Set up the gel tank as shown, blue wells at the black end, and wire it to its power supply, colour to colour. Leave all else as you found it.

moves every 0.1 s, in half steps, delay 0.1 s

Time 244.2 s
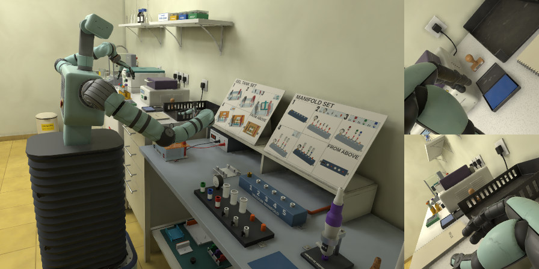C518 R474596630406519530529494596024t513521605i518558605m503558605e463599539 L379564711500600500412500453081t513510603i518411604m503410605e291548685

done
